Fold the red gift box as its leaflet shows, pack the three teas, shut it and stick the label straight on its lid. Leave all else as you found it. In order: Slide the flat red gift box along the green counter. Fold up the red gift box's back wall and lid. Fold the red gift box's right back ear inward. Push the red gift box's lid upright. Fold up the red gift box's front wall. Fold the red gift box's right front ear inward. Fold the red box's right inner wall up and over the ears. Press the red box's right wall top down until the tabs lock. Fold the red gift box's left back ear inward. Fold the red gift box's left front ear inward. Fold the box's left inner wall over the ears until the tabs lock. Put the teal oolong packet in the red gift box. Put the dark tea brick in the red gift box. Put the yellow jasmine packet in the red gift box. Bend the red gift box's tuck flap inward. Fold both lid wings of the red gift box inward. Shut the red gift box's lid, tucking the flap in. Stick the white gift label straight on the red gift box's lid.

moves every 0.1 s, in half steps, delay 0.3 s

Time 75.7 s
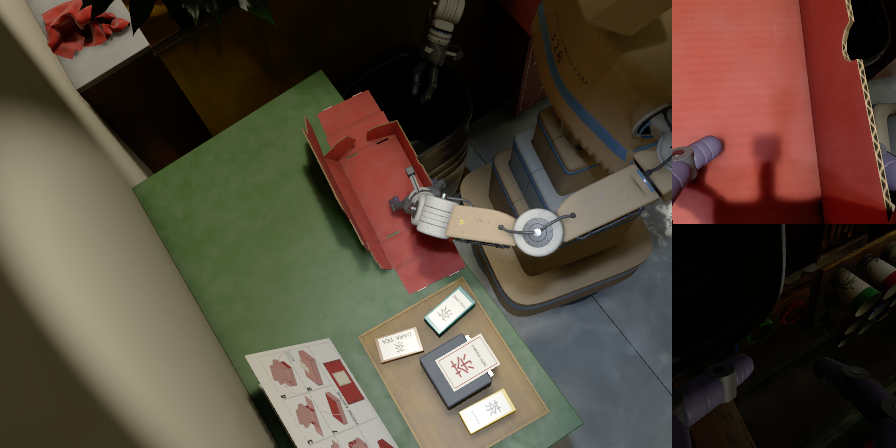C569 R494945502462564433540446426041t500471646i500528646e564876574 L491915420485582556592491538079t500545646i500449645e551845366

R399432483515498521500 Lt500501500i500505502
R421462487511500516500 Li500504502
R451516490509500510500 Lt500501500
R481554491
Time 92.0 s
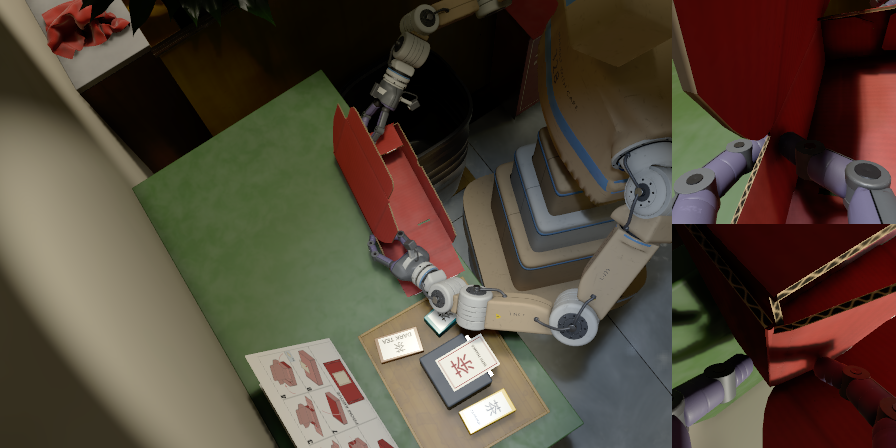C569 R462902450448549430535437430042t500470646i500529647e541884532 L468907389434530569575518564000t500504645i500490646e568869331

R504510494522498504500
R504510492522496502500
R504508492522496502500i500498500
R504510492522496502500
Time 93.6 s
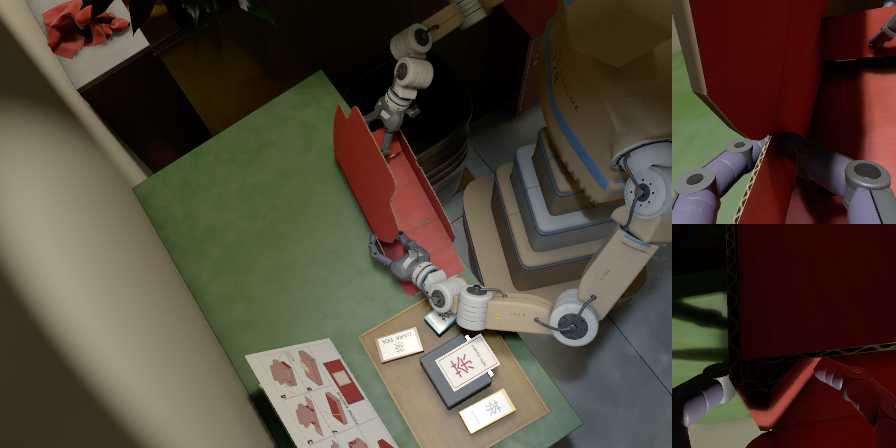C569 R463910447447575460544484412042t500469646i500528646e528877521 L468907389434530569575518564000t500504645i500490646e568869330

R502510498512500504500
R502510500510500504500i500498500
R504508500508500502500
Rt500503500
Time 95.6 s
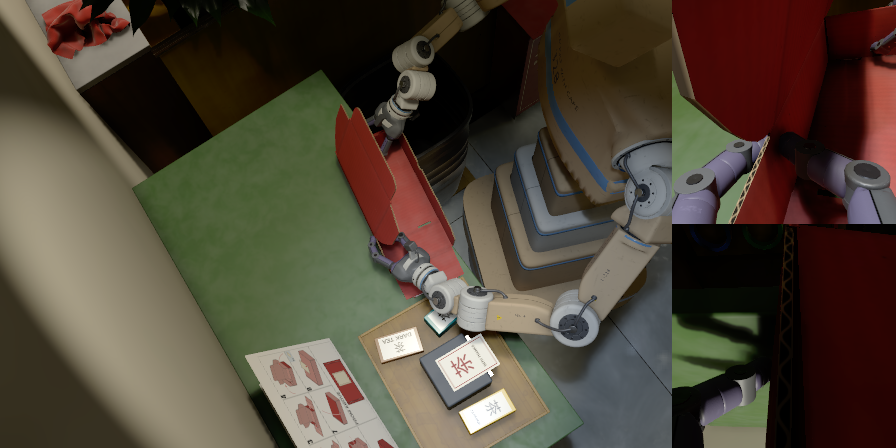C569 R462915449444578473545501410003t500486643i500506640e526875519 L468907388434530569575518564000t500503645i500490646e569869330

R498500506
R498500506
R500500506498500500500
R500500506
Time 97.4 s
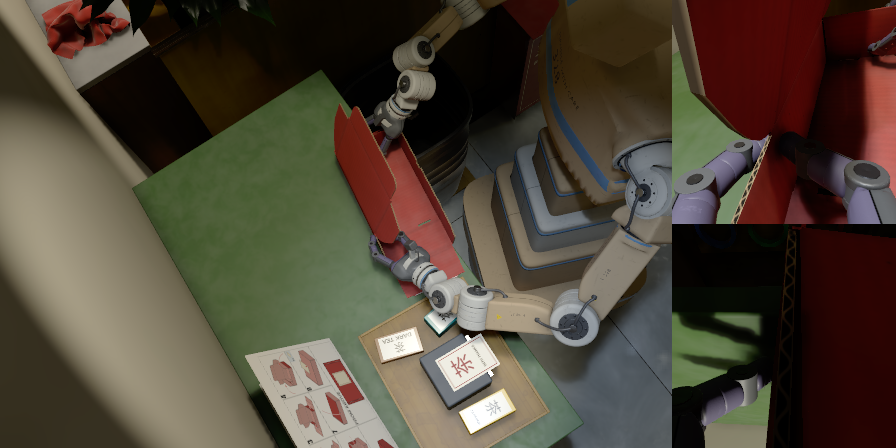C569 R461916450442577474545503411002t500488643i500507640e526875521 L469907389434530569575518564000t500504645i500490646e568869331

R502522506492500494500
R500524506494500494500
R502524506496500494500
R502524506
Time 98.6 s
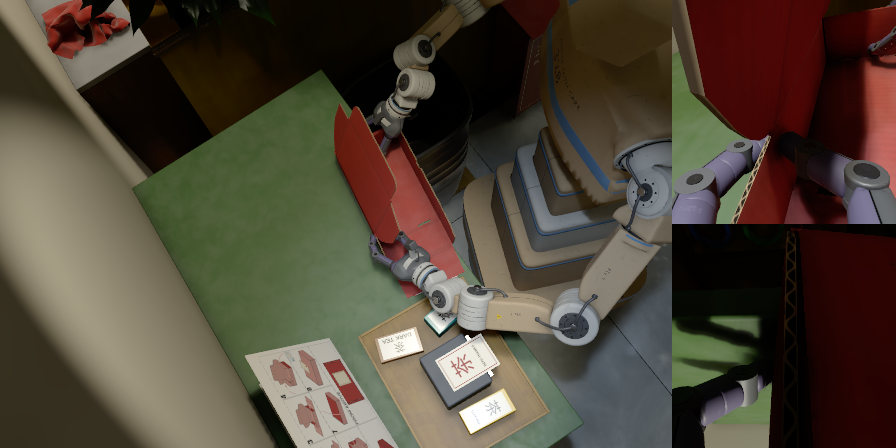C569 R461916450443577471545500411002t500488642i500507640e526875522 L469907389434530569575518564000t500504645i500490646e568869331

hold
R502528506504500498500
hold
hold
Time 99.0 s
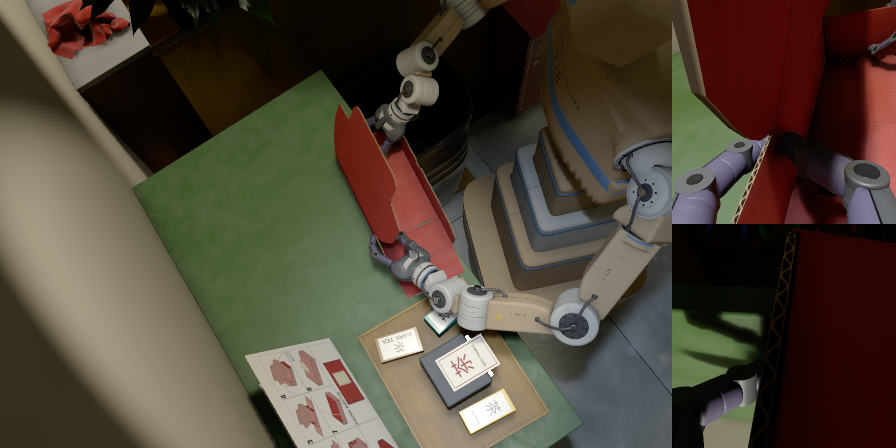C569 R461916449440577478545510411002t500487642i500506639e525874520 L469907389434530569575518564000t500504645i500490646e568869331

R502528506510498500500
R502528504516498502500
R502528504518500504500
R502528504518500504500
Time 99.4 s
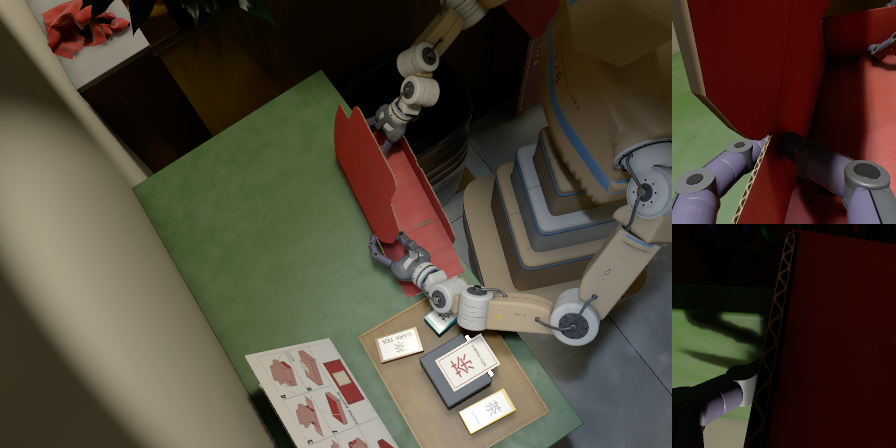C569 R461916449439577479544511411002t500487642i500506639e525874520 L469907389434530569575518564000t500504645i500490646e568869331

R502528504516500502500
R502526506514498502500
R502526506510498500500
hold
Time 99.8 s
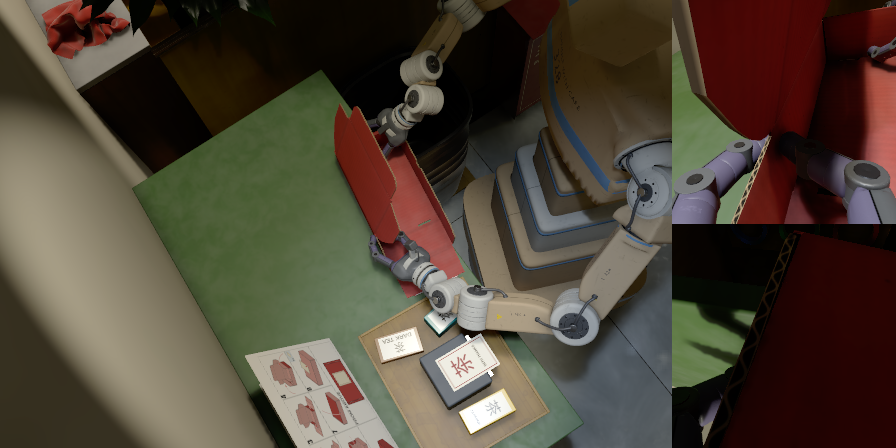C569 R461916449436576487543521412003t500486642i500506639e523873517 L469907389434530569575518564000t500504645i500490646e568869331

R502524508504500498500
hold
hold
L500498502500500500500
hold
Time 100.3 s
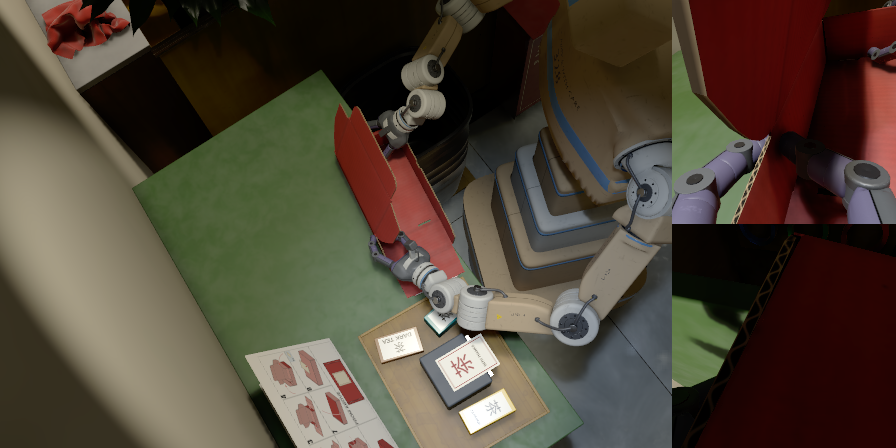C569 R461917449434575491543527414004t500486643i500506639e522872516 L469907389434530569575518564000t500504645i500490646e568869331

Li500533478
hold
Lt500490496i500521489
Lt500498499i500504498
Lt500502500i500498500
Lt500504500i500497500
Lt500511500i500493500
Lt500522500i500482500
Lt500517500i500487500
Lt500509500i500493500
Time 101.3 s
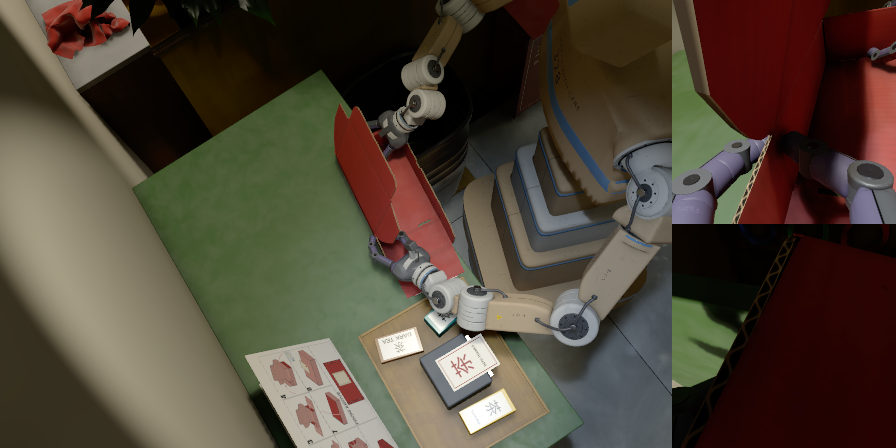C569 R461917449434575491543527414004t500486643i500506639e522872516 L469907388434530569575518564003t500507646i500488646e568869331

Lt500501500
hold
hold
hold
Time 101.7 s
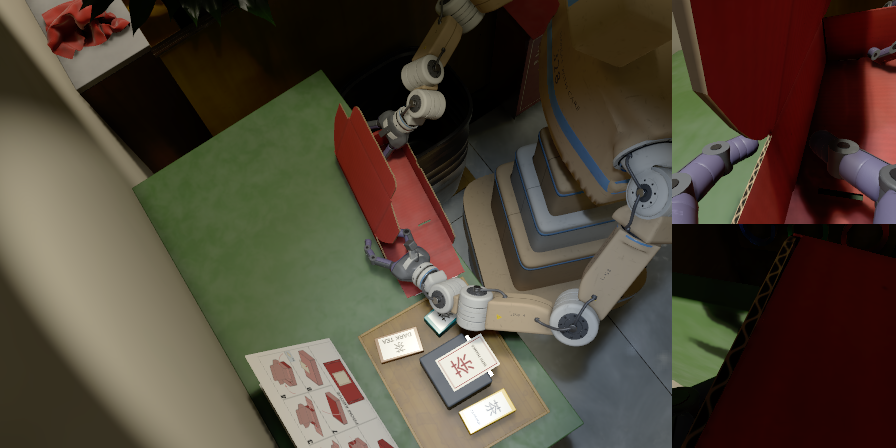C569 R461917449434575491543527414004t500486643i500506639e522872516 L469907388434530569575518564035t500526646i500474646e568869331

hold
hold
L500498504500500498500
L498498504
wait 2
L522490480498502500500
L545482461
L553476451
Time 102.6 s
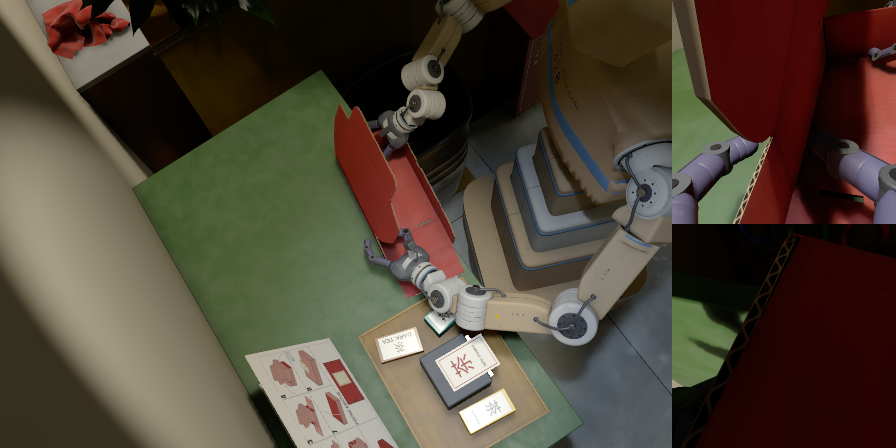C569 R461917449434575491543527414004t500486643i500506639e522872516 L468907389434531569575517564035t500526646i500474646e567869331

L549470451500500498500
L549468453
L545470457
L528478474
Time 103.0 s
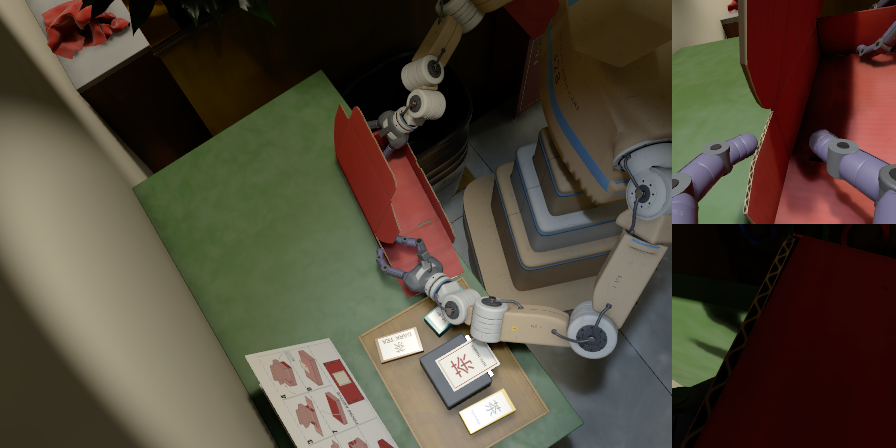C569 R461917449434575491543527414004t500486643i500506639e522872516 L477904380435532569575518563035t500526646i500474647e575867324

hold
hold
hold
R500522508498500496500 L493500556506498492500t500495500i500505500
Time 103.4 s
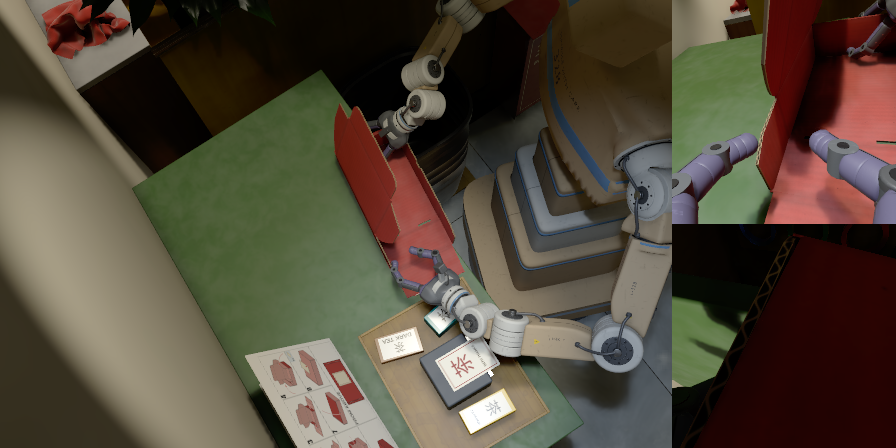C569 R461917449434575491543527414004t500486643i500506639e522872516 L484899372435532569575517563035t500526646i500474647e584862317

R500522508494500494500 L486500612510498484500
R500520510492498494500 L482498636512496482500t500495500i500505500e455536547
R500520510492498494500 L482498634512496482500t500495500i500505500
R502520508492500494500 L484498632512496482500t500495500i500505500
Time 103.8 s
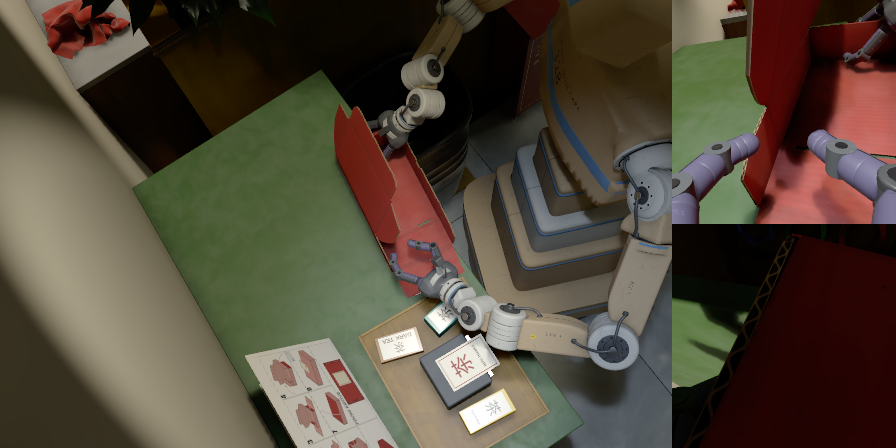C569 R461917449435575489543524413004t500486643i500506639e522872516 L483899380436533570576512564030t500523646i500476647e583864318

R502518508492500494500 L484500630512494480500t500495500i500505500
R502518508492500494500 L476496628510492482500t500495500i500505500
R502516508492500494500 L468492622506488484500t500495500i500505500
R502516508492500492500 L444480609496478486500t500495500i500505500e431500595
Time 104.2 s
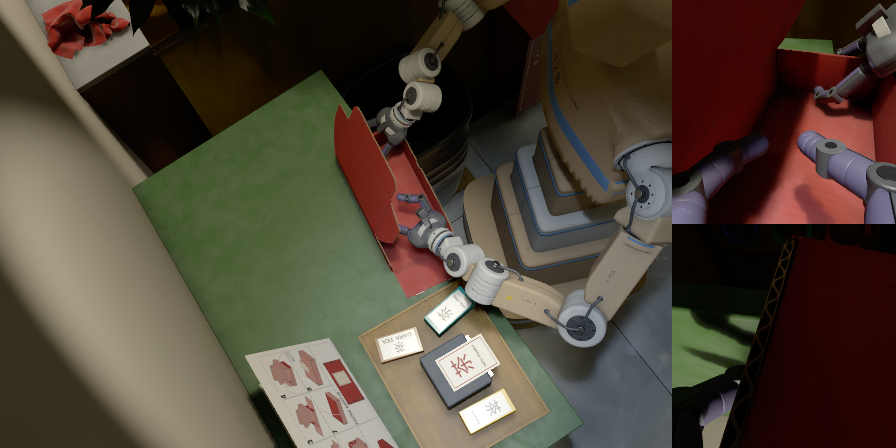C569 R461917449438576483544516412003t500486642i500506639e524873518 L479899409439535571574495567018t500517646i500482647e572872331

R502516508490500492500 L423470593486468488500t500495500i500505500e420478605
R502516508490498494500 L417468583482466490500t500495500i500505500e422466615
R502514508492500496500 L425472573482468490500t500495500i500505500e432458613
R502514506496500496500 L455492541486478494500i500505500e463470571
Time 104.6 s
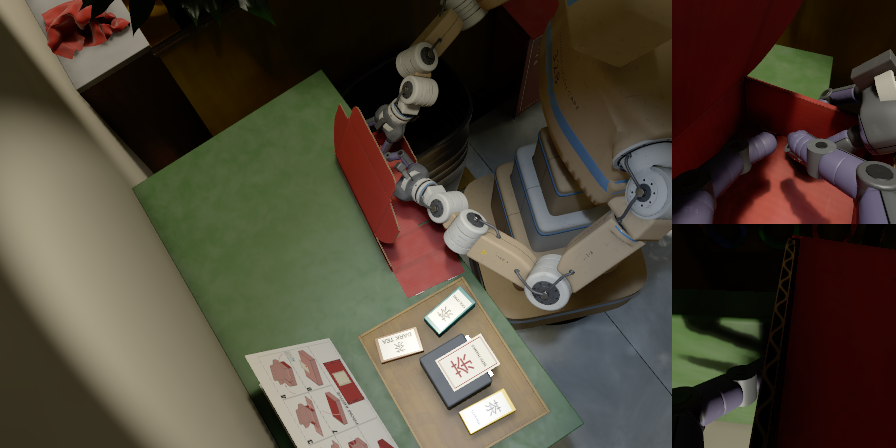C569 R461917450441577477544508411002t500488642i500507640e525875520 L469897434435541564564486575006t500511646i500488647e559876350

L482512514t500497499i500505498
L496526500t500486493i500521489
L500530498500498500500t500491496i500514494
L502526498t500497499i500505498
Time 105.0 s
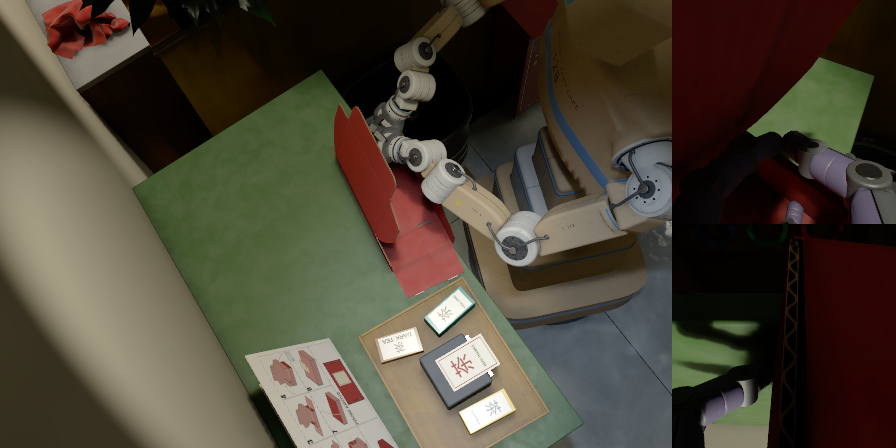C569 R461917450442577473545502411002t500488642i500507640e526875521 L456894446428551547549490587000t500506646i500492647e546869371

L502518500t500498499i500504498
L502518498
L502524498
L504528498t500497498
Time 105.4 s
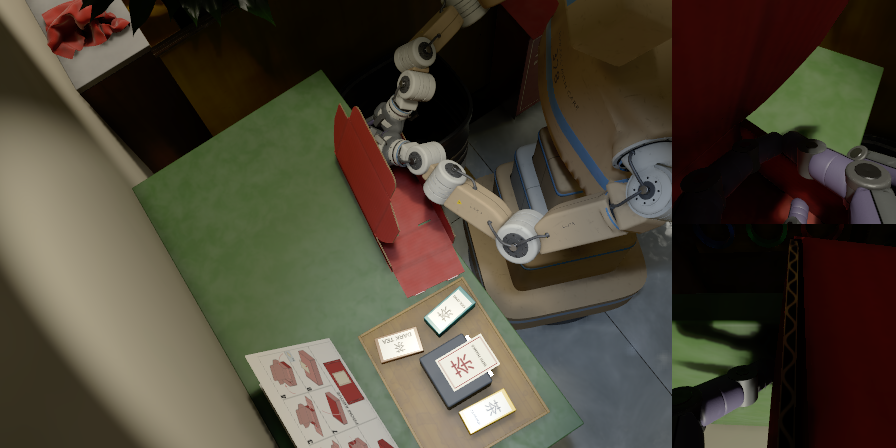C569 R461917450442577473545502411002t500488642i500507641e526875522 L455899446427551545547491588000t500506646i500493646e547870373

L504530500t500497498i500503499
hold
L506530498t500497499i500502500
Lt500498499
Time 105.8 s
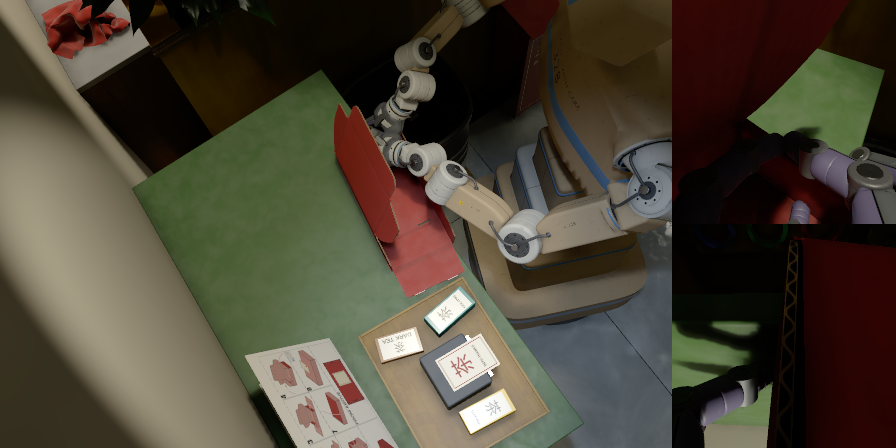C569 R461917450442577473545502411002t500488642i500507641e526875522 L455900446426549545547491588000t500506646i500494645e547870374

hold
hold
R502506502 L514508494i500501500
R502500502 L526488486494502496500t500503499i500496501e504504474
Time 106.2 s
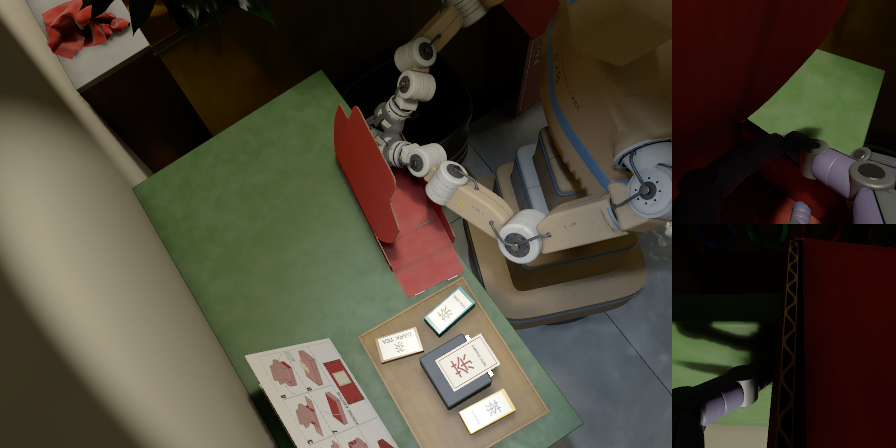C569 R461917450442577473545502411002t500488642i500507641e526875522 L455900446425549545547491588000t500507646i500494645e547871374

R500498502500496498500 L546474469492502500500t500514501i500486502e513508452
R498496502500492500500 L565462455488500504500t500523501i500477502
R496496502500490500500i500469480 L575464447484502508500t500520501i500479501
R496498504500490500500 L577468443482502508500i500487500
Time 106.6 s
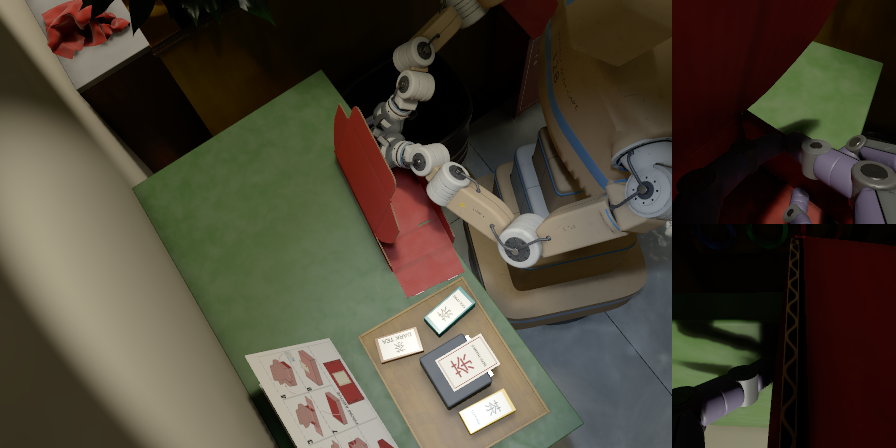C569 R461917450443578473545502411003t500489642i500508641e526875521 L457900445426551545548492587000t500508645i500493645e548871371

R496498504500488500500 L579468439482502508500t500503499i500495499e533508434
R496498504500488500500 L577468437482500510500e531502436
R496498502500490500500 L565462431480498514500e529498440
R498500502500492500500 L553458427478496516500i500501500e527492442
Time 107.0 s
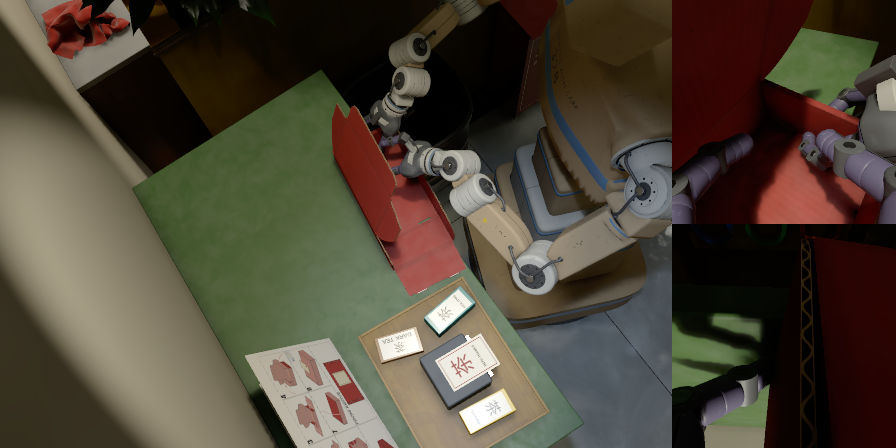C569 R459917450445578469552502415003t500488642i500508641e525874522 L474892433424552539549505587044t500531646i500470647e555875358

R500504502 L545454425480496516500e527488446
R500508502 L539452425480496516500t500499500e527494458
R502510500 L507456436486496512500e522520508
R502512502 L475462444490496508500e507534546
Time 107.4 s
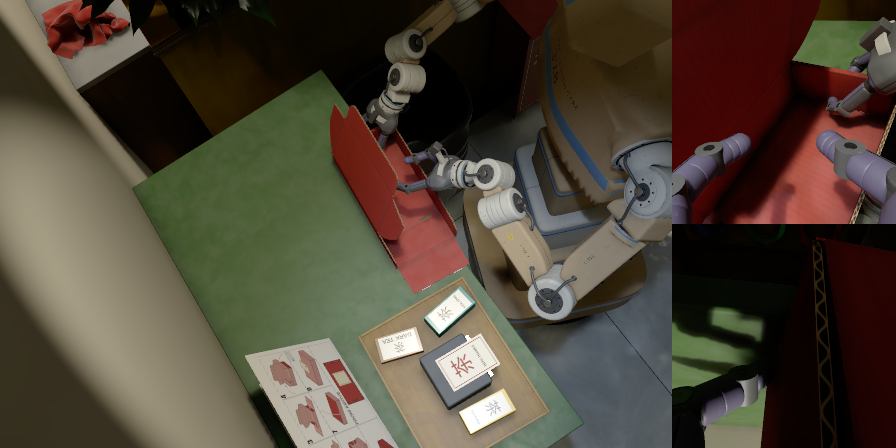C569 R458917451448578465558502418003t500488642i500508641e524873524 L486884418418549531546523586044t500531645i500470646e561875345

L451468447e483510538
L439470453e470480508
L437478459
L439488461
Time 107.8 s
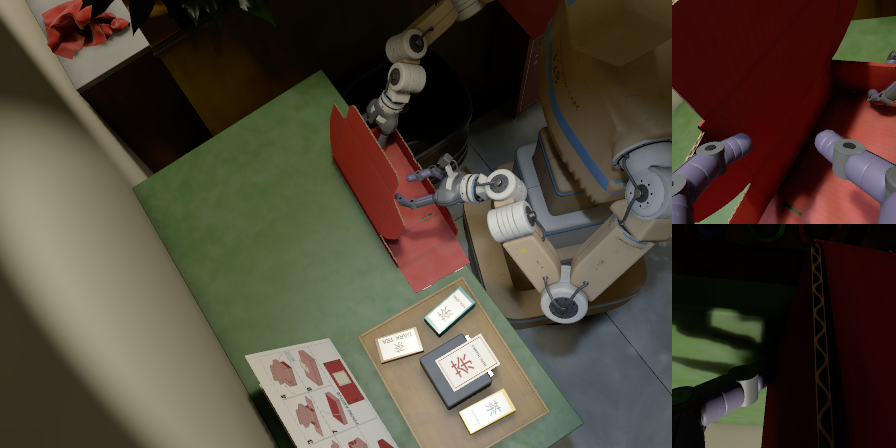C569 R458917451447577465558502418003t500489642i500508641e524873524 L486875405414545525542534584043t500530645i500471647e565878344

L445496463
L449498465
L466500477
hold
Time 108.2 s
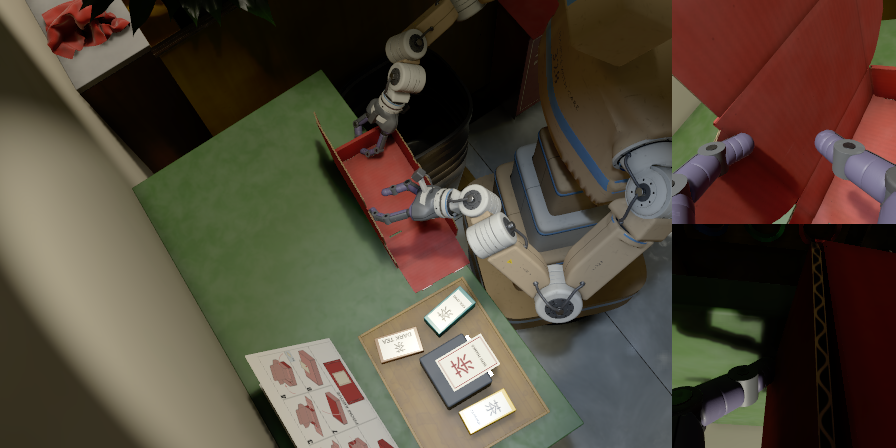C569 R458917451447577465558502418003t500489642i500508641e524873524 L473872397414546524542534584042t500530645i500472647e561874344

L526496516
L561498537i500498501
L583498553e508516520
L587498555500500498500i500499500e486500522
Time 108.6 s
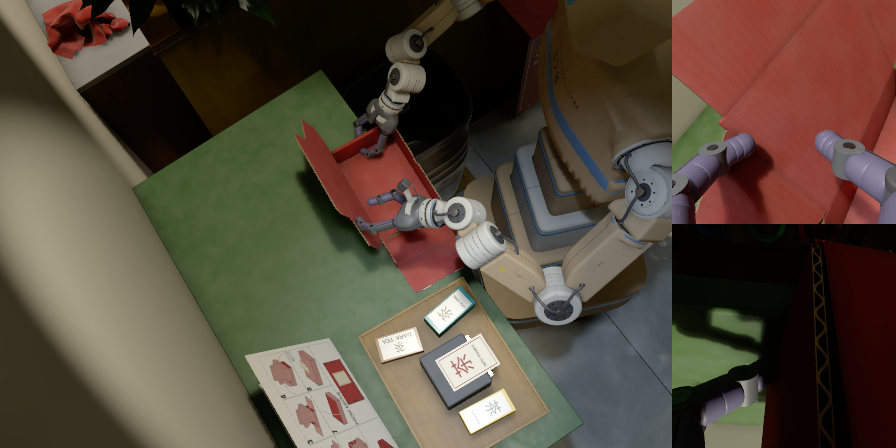C569 R458917451447577465558502418003t500489642i500508641e524873524 L466872392414545524542534584041t500530645i500472646e560872342

L559498537e478490516
Li500501500e486492508
hold
L500498500500500500500
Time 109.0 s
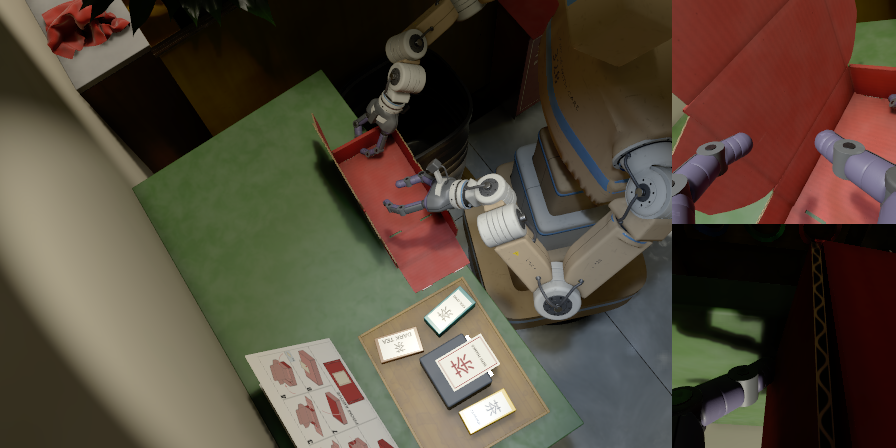C569 R458917451447577465558502418003t500489642i500508641e524873524 L481872401414545524542534584043t500530645i500470647e561875345

L502498500
hold
hold
hold
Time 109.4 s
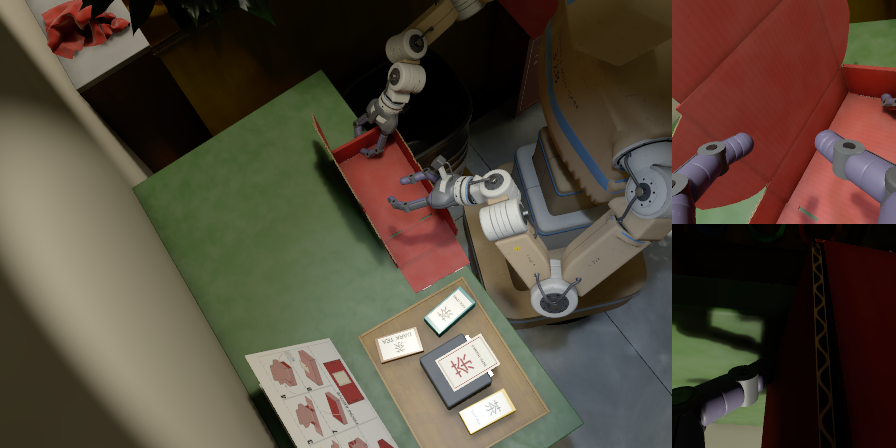C569 R458917451447577465558502418003t500489642i500508641e524873524 L484872403414545524542534584042t500530645i500471647e560874346

hold
hold
L502496500
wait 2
R502516500 L502516472480514500500t500496501i500506500
R502522502 L503534442458528497500t500489501
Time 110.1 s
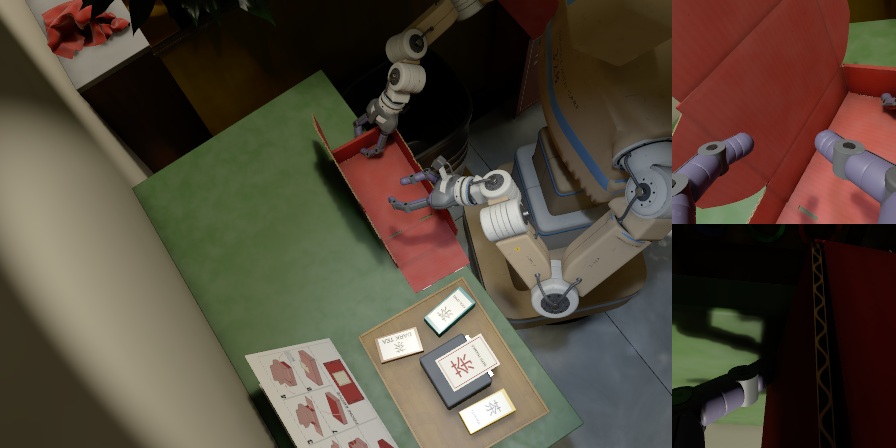C569 R458917451447577465558502418003t500489642i500508641e524873524 L484872403414545524542534584042t500530645i500471647e560874346

L503540428452532497500i500506499
L503542430452532497500t500494500i500506500
L503544432450534497500t500496499i500506499
L499542432450534497500t500489495i500518494
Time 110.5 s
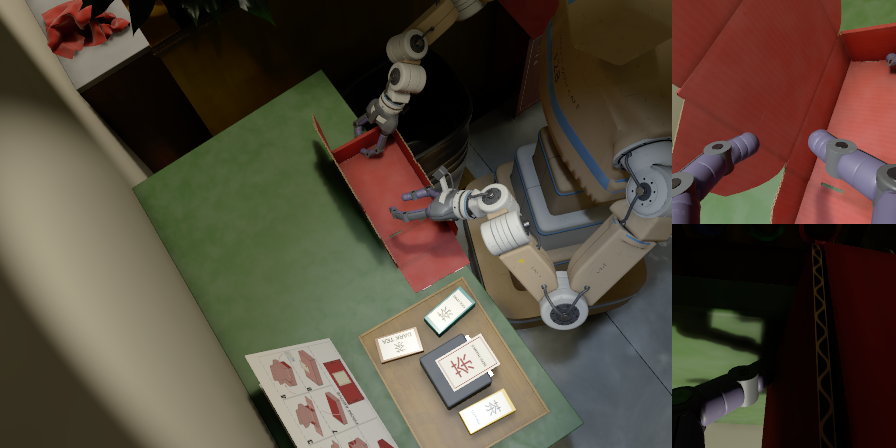C569 R458917451447577464558502418003t500489642i500508641e524873525 L484876397417550525550546573034t500525646i500475647e563872339

L491546432452534497500t500500499i500502500
L481554432454534497500t500503501
L465566431458534495500
L447574435462532493500
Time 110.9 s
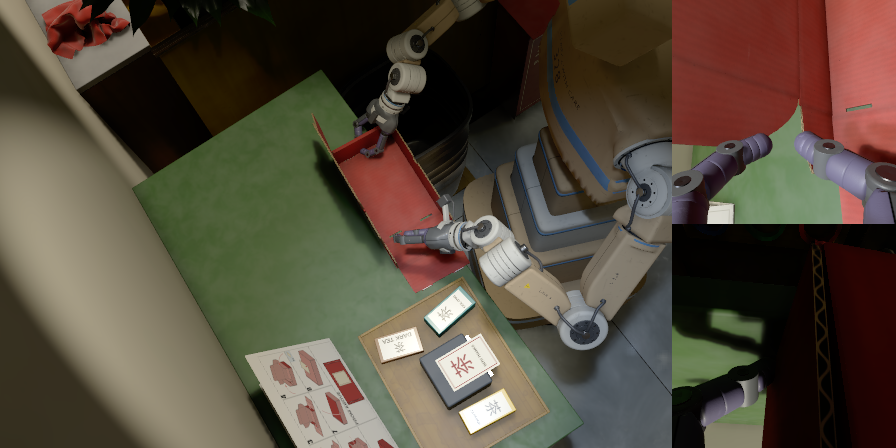C569 R458917451447577465558502418002t500489642i500508641e524873525 L484886381424560525565566538015t500515645i500484645e569868329

L429572451472522496500
L424564477484512498500
L440544513492504500500
L459524541
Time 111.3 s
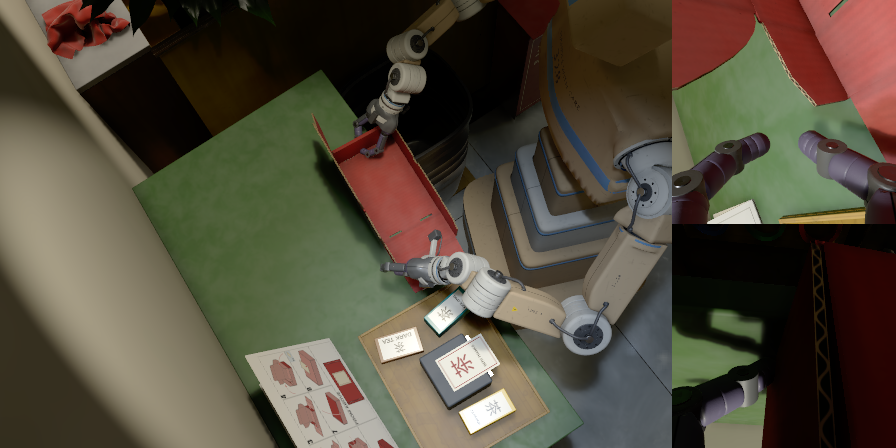C569 R458917451447577465558502418002t500489642i500508641e524873525 L475902365434571522573569496019t500518646i500483647e570865326

L481510544498500502500
L500502532
L530500522498502502500
L556496519498504502500
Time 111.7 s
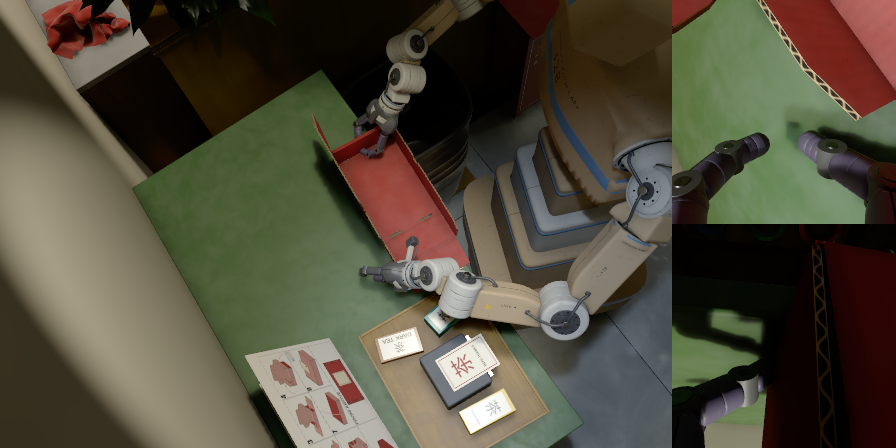C569 R458917451447577465558502418002t500489642i500508641e524873525 L463911368435573521573568490019t500518646i500482647e561866333

L570496517498506502500
L574496521498508504500
L567498535498512506500
L555498549496516506500
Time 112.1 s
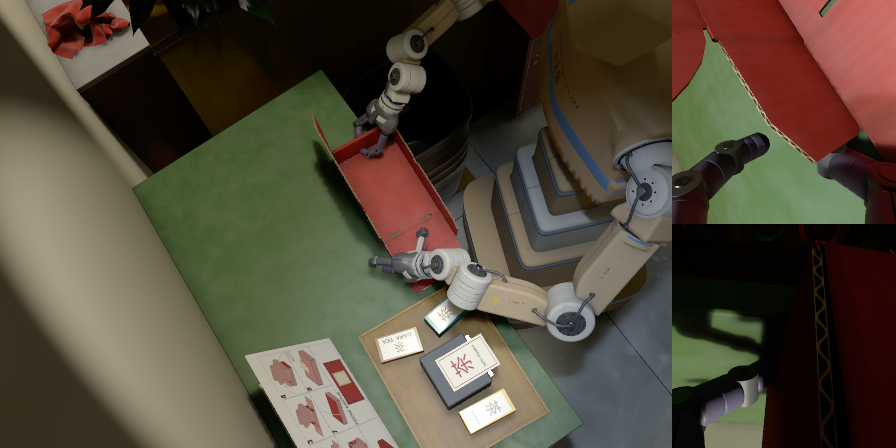C569 R458917451447577465558502418002t500489642i500508641e524873525 L471911372434572521571569488019t500518646i500482647e565869333

L539498563494520508500
L521500570492522510500
L497498574484520512500
L475498568476518512500
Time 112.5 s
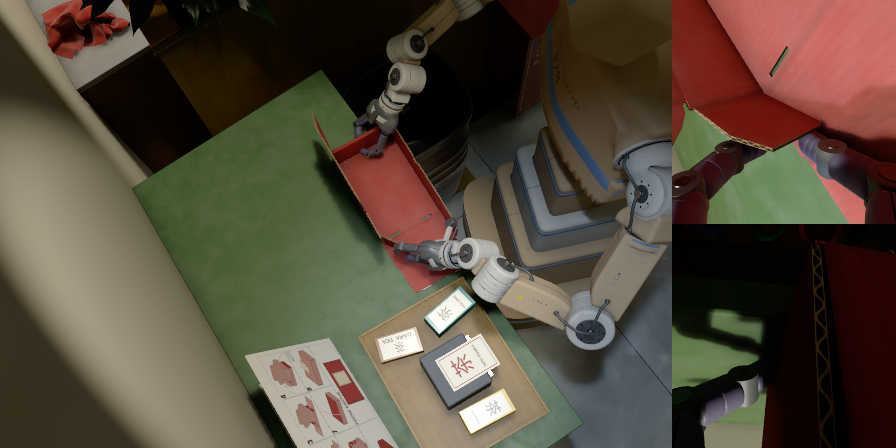C569 R458917451447577465558502418002t500489642i500508641e524873525 L484911380433570525567571479019t500518646i500482647e575872329

L455496555470516510500
L441496539466512507500
L442496521472508506500
L450498505478506504500
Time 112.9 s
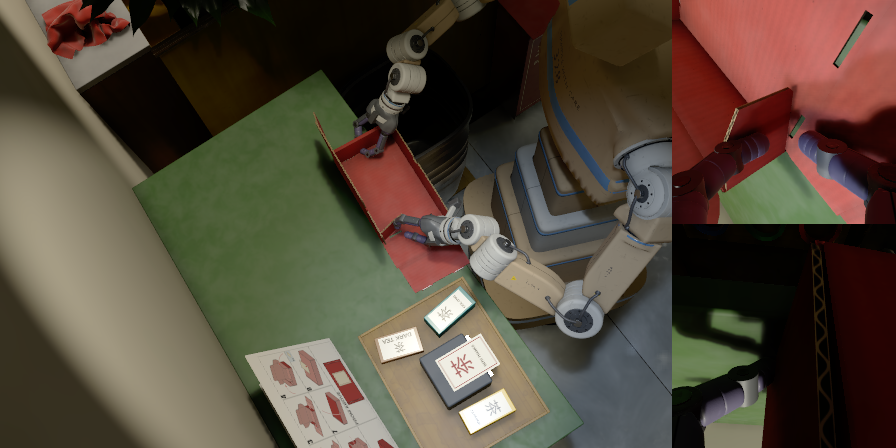C569 R458917451447577465558502418002t500489642i500508641e524873525 L482911395432568526556572460020t500518646i500482647e572876336

L468498500488504504500i500498500
L488496498
L520496496508498498500i500497501e512502486
L548496491518494496500e534512471
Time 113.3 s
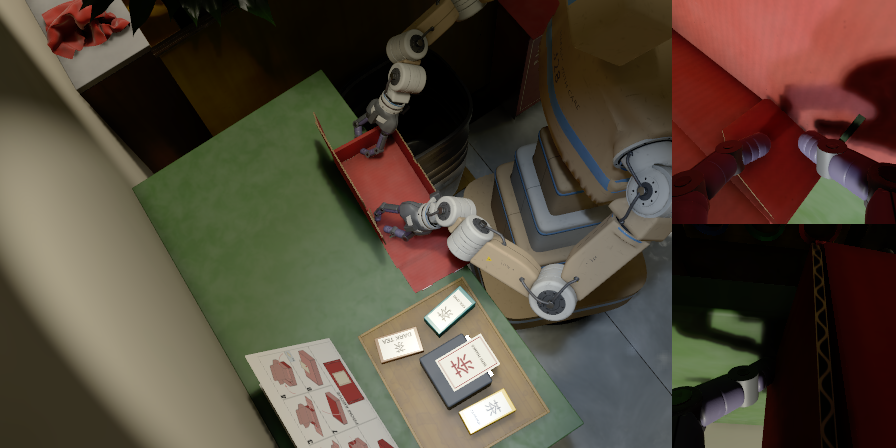C569 R458917451447577464558502418002t500489642i500508641e524873525 L471911398430570517551565443018t500518646i500483646e560873344

L565490467524490494500i500498501e555512453
L571486441528490494500
L571484427528490492500i500500501
L567484429528492492500i500501500
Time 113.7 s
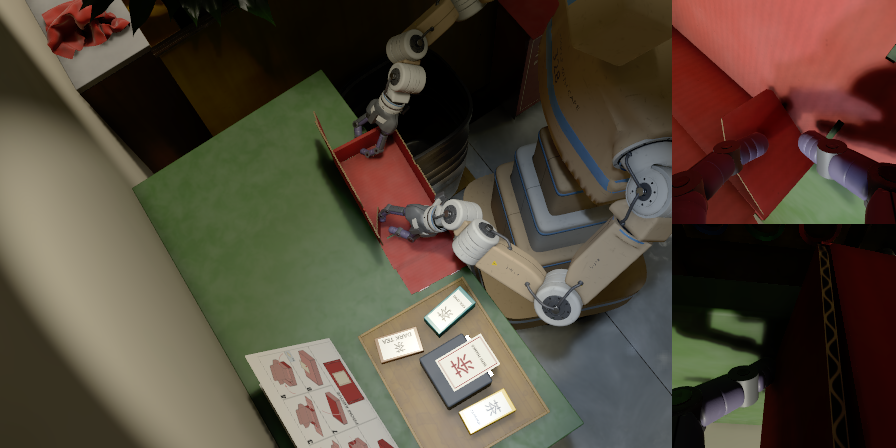C569 R458917451447577464558502418002t500489642i500508641e524873525 L477911397431569521553568450020t500518646i500481647e562873341

L541488455518496494500
L516494484
L502498500
hold
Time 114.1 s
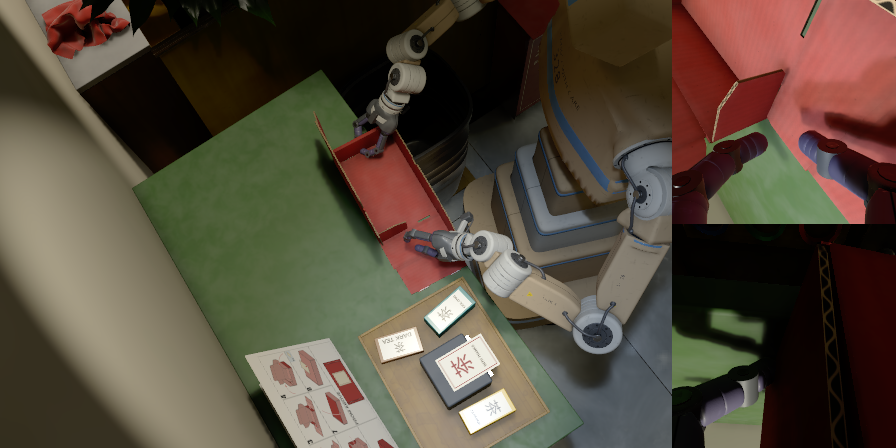C569 R458917451447577465557502418002t500489642i500508641e524873525 L491908382432567530559574468021t500518646i500481647e578872327

hold
hold
hold
L500498502
hold
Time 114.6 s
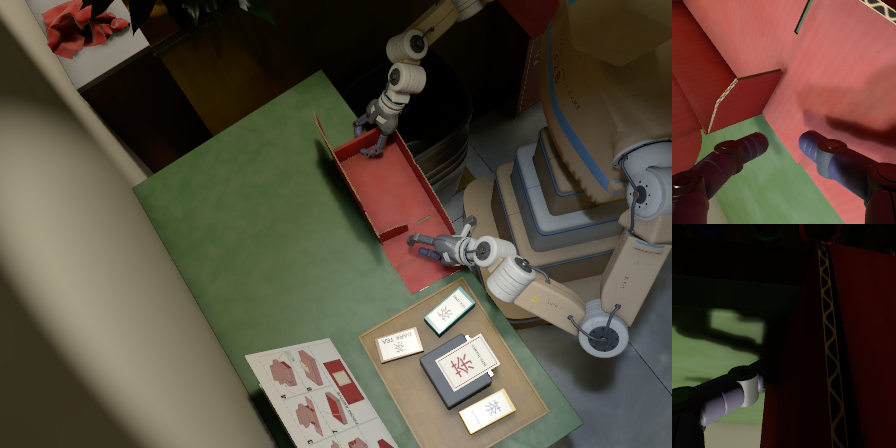C569 R458917451447577465557502418002t500489642i500508641e524873525 L491907382433568530560574468020t500518646i500481647e580871325

hold
L534482497498522508500
L568466493498546516500
L584468497498556518500
L588480509496556516500
L590506531496550510500
L585528549498540504500
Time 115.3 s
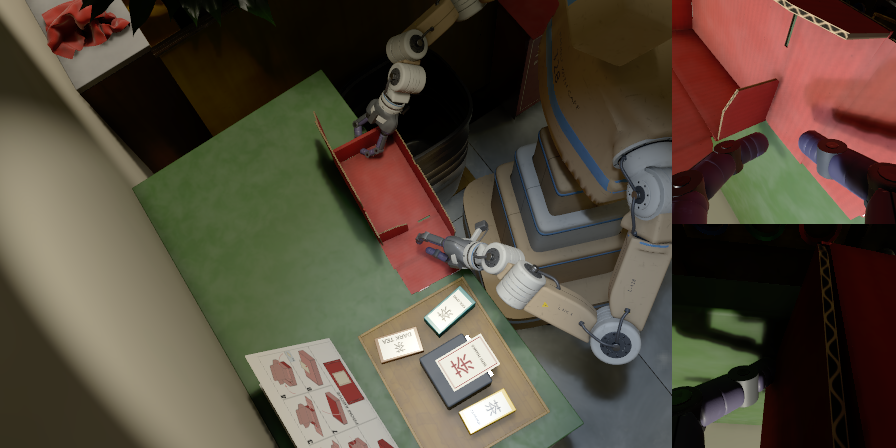C569 R458917451447577465558502418002t500489642i500508641e524873525 L498904381435564540550576459020t500518646i500481647e587867319

L551538553498528502500
L511538548498514502500
L488526532500506500500
L480514514500500498500
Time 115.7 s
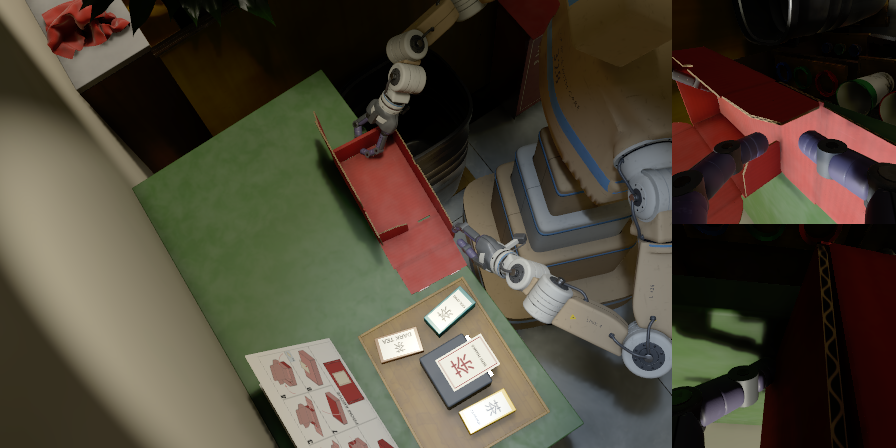C569 R458917451447577465557502418002t500489642i500508641e524873525 L517905387448561560526578443020t500518646i500481647e598862313

L464502491500498496500
L446496477500496496500
L430494485500494494500
L426496505500492492500
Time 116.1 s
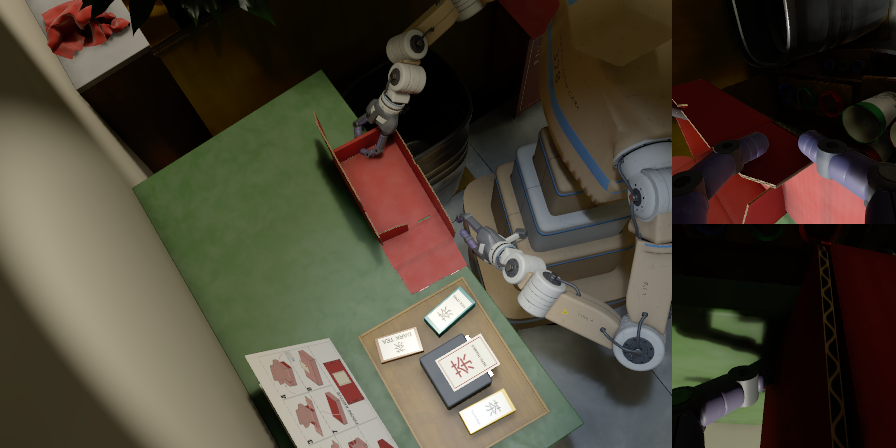C569 R458917451447577465557502418002t500489642i500508641e524873525 L517911394452561563522578441020t500518646i500481647e595868318

L432496529498494494500
L441496547492498498500
L461496563484506502500
L481496572480512506500i500499500
